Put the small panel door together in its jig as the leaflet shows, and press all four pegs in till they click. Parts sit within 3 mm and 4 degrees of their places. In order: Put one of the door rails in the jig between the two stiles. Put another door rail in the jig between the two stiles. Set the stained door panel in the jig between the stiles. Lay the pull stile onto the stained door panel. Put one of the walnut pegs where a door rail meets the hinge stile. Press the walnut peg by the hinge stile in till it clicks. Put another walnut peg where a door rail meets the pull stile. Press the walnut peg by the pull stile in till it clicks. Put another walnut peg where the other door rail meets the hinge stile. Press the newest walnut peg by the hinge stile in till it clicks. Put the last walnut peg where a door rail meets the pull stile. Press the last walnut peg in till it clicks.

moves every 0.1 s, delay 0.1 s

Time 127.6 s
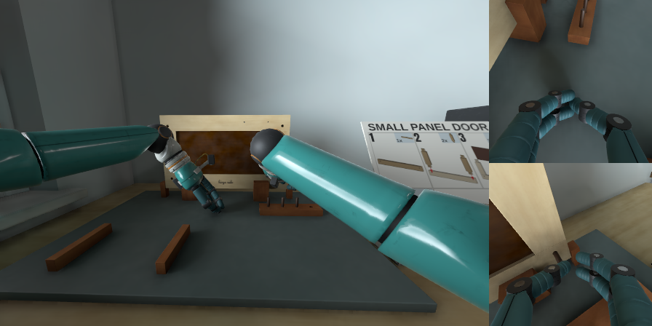C511 R529540372534552578588512454007t500491643i512515647m488515647e552527268 L478552355557581511515502401000t500507644i512498646m488498642e418509280 E503510

Rt500481506 Lm500498503
R500501504t500480506
R500501499t500479506
R499501494t500479506
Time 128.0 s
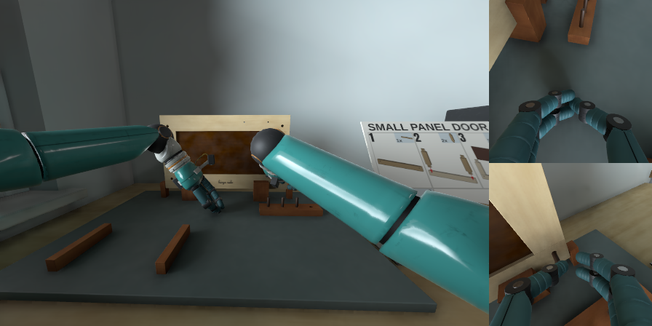C511 R530539372534552578588512454010t500487644i512515647m488515647e552527268 L478552355557581511515502401000t500507644i512498646m488499642e418509280 E503510

R497500489t500481505
R496499488498497498500t500482503i500502500m500503500
R500498491494493493500t500498499 Lt500499500m500497504
R502495494492489490500t500510497
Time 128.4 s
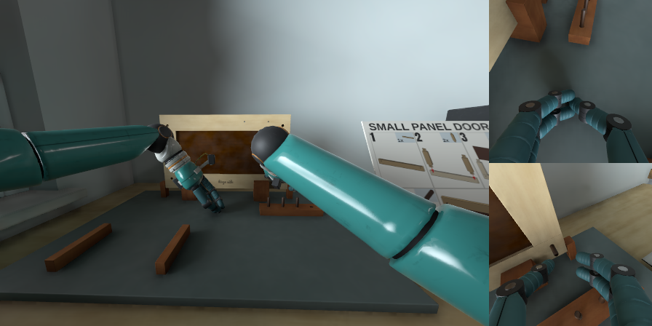C511 R529539366532554578590507458032t500467649i512516647m488517647e555530265 L478552355557581510515502401000t500507644i512498646m488499642e418509279 E503510

R502495495491488489500t500514497m500501500
R502496495491488489500e514494505
R502495495491488488500
R502495496491488488500t500502499
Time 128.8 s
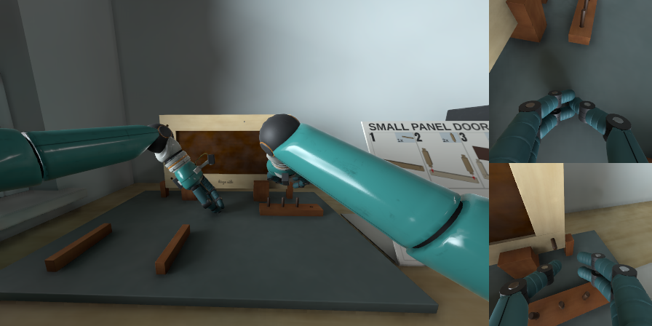C511 R530536364528558576596486475020t500480646i512517647m488518647e560528267 L478552355557581511515502401000t500507644i512498646m488500642e418509279 E503510

R501496496491487489500
R502496495491487489500
R502495495491488489500
R502495495491488489500
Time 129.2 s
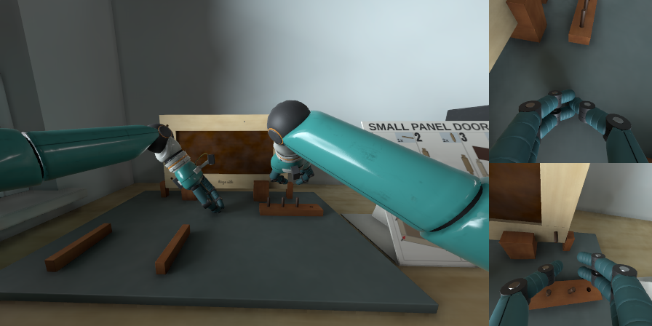C511 R531534361524563573595468496019t500481646i512517647m488518647e565525268 L478552355557581511515502401000t500507644i512498646m488500642e418509279 E503510

R502495496491488489500
R502496495491488489500
R502497495491488489500
R503497495491488489500e511488505
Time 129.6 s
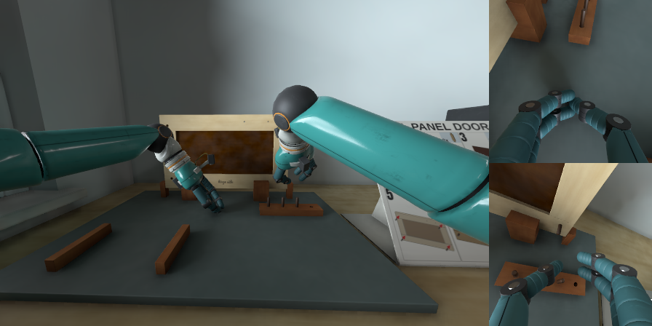C511 R532532358522568569586453518019t500481646i512517647m488518647e568522270 L478552355557581511515502401000t500507644i512498646m488500642e418509279 E503510

R504498495491488489500
R504500496491488489500
R504505498491488489500
R504507500491488489500
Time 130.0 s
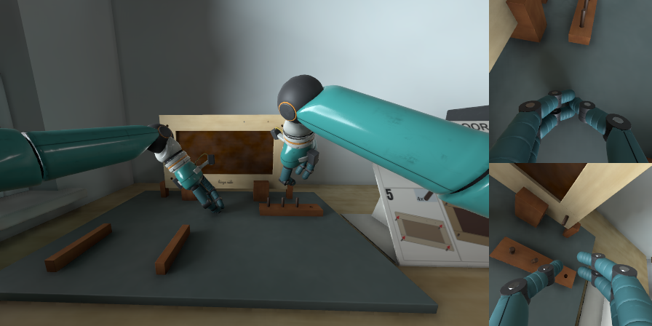C511 R534532356522573564572443539019t500481646i512517647m488518647e572517272 L478552355557581511515502401000t500507644i512498646m488500642e418509279 E503510

R503507501491487489500
R502506501491487489500
R501506501491488489500
R500505501491488489500
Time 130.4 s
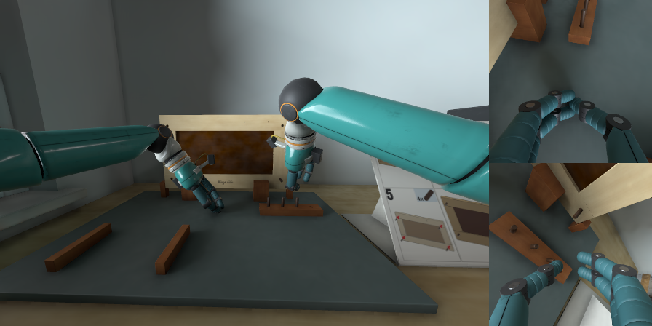C511 R535535356524577559553439559019t500481646i512517647m488518647e573514274 L478552355557581511515502401000t500507644i512498646m488500642e418509279 E503510

R500504501491488489500
R501504501491488489500
R501504502492488489500
R500505501491488489500
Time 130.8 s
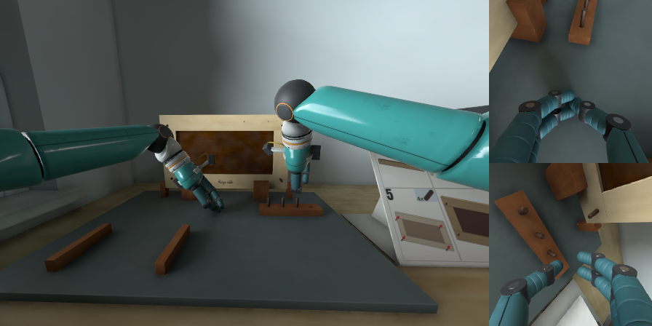C511 R535536356527580553530440574019t500481646i512517647m488518647e573509276 L478552355557581511515502401000t500507644i512498646m488500642e418509279 E503510

R499504501491488488500
R499504502491487488500
R499505502491487489500
R500505501491488489500
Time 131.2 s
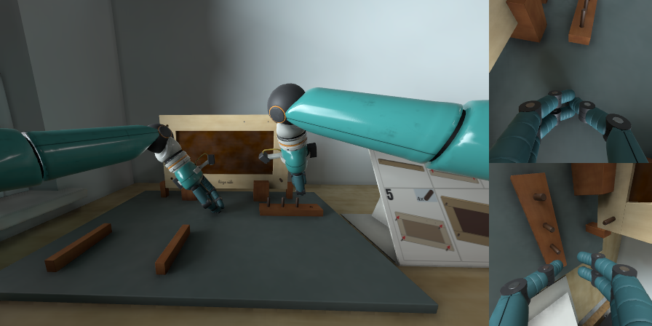C511 R535538356532582548505448585019t500481646i512517647m488518647e570505278 L478552355557581511515502401000t500507644i512498646m488500642e418509279 E503510

R499504501492488489500
R499504501492489490500
R499504501493491492500
R499502501495494494500
